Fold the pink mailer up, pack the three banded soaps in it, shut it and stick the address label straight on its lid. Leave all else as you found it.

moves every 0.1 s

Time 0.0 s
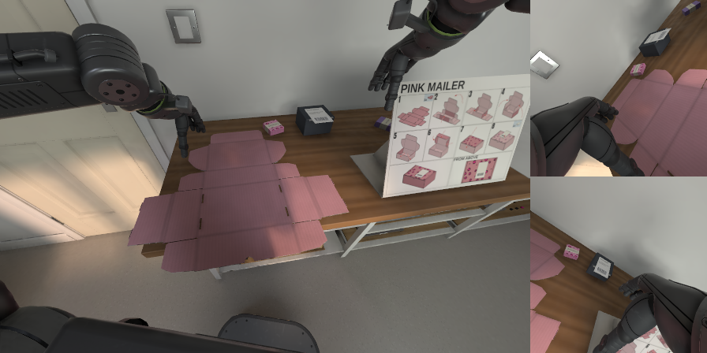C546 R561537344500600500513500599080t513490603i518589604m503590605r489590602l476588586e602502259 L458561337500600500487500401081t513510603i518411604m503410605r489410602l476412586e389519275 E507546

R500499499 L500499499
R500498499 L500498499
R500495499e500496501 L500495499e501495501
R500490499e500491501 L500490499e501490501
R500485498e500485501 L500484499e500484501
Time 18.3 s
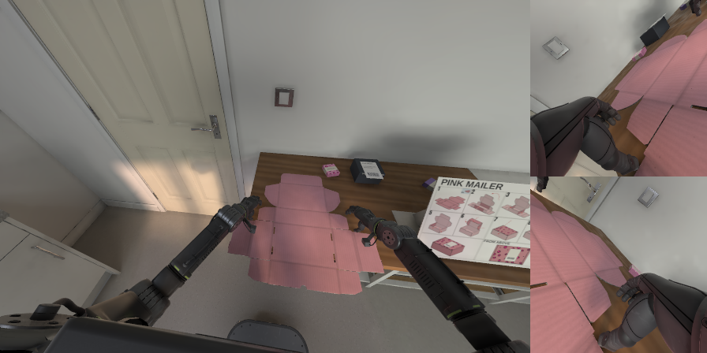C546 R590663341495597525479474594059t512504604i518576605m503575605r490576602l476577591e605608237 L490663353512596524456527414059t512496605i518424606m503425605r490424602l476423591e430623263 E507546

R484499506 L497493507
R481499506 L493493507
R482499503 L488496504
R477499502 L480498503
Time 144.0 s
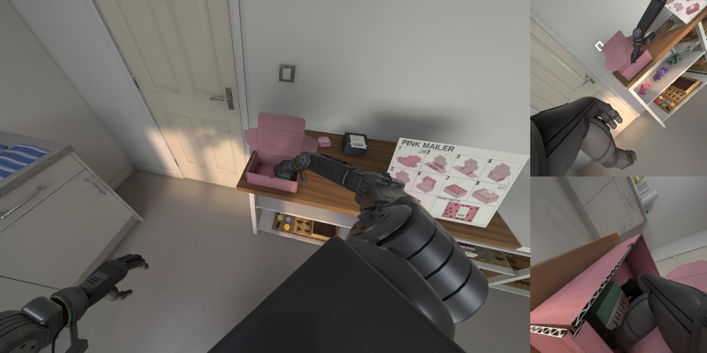C548 R525663398508594533403500525060t513506605i518578605m503578605r490578602l477576591e575593319 L419625276506598517471518406045t512489605i518432605m503432605r489431602l477430592e388578176 E462548

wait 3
Rt500511500i500494501m500496500r500498500
Rt500501500i500499500m500499500r500500501
Rt500499500i500501500m500501500r500501500l500501500
Rt500499500i500502500m500502500r500502500l500502500
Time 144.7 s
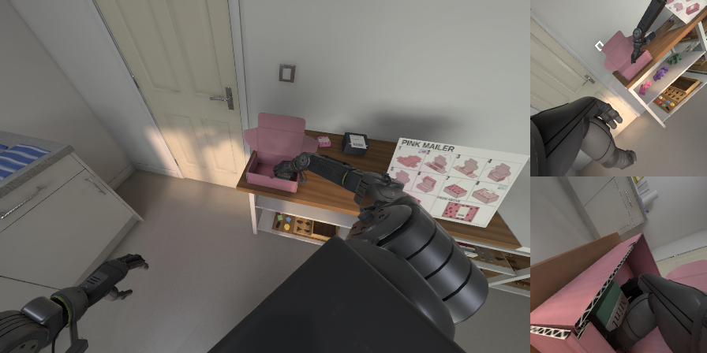C548 R525663398509594533403500525063t513504604i518579605m503579605r490579602l477576591e575593319 L419625276506598517471518406045t512489605i518432605m503432605r489431602l477430592e388578176 E462548

Rt500499500i500502500m500503500r500503500l500501500
Rt500498500i500503500m500503500r500503500l500503499
Rt500493500i500504500m500505500r500504500l500506497
Ri500502500m500502500r500502500
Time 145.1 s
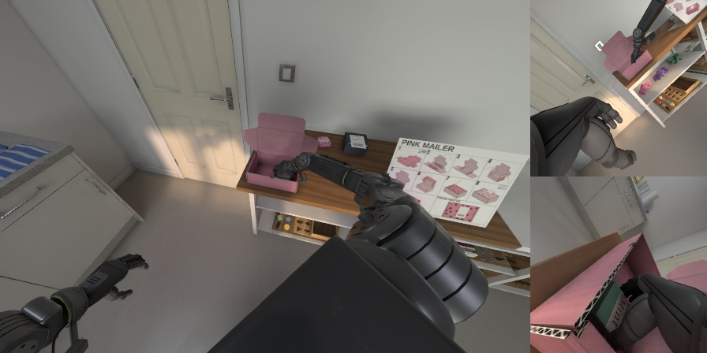C548 R525663398509594533403500525073t513498605i518584605m503584605r490583602l477580590e575593319 L419625276506598517471518406045t512489605i518432605m503432605r489431602l477430592e388578176 E462548

Rt500496500i500499500m500499500r499500500
Rr500499500l500502499
hold
Rl499502499
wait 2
R500499499
Re496509496
Re492517491
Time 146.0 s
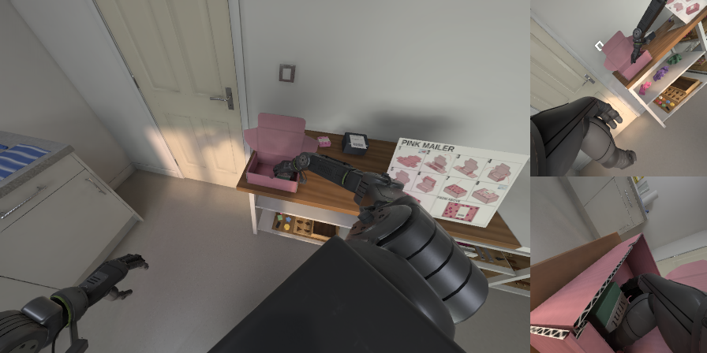C548 R525663398509594533403500525073t513496605i518582605m503582605r490583602l477580590e575593319 L419625276506598517471518406045t512489605i518432605m503432605r489431602l477430592e388578176 E462548

Re489523488
Re487523489
Re485523488
R501494499e487519490
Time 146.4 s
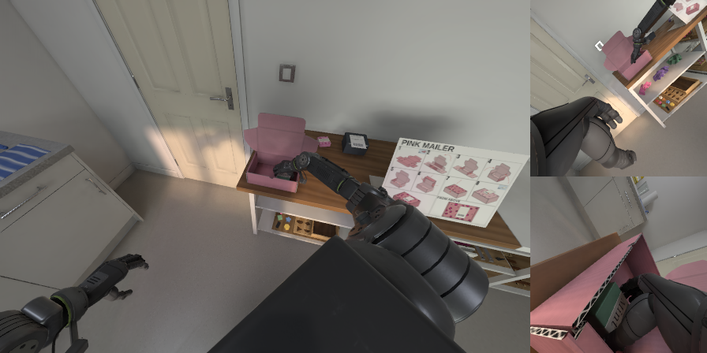C548 R525663398508594533403500525073t513496605i518582605m503582605r490583602l477580590e571601314 L419625276506598517471518406045t512489605i518432605m503432605r489431602l477430592e388578176 E462548

R501482499e497508494
R501466499e508496499
R500450499e516487503
R500442496500500501500
